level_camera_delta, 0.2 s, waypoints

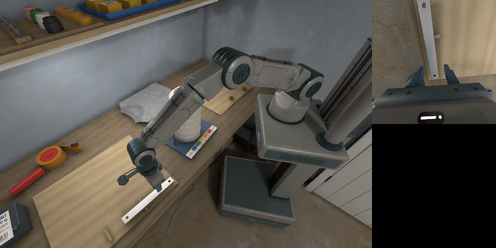R -142 647 295, 1 100 0, -69 1 73, 50. Base. Camera 736, -2 73 69, 100 3 0

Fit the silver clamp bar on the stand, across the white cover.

R495522489500496501500 B500500500
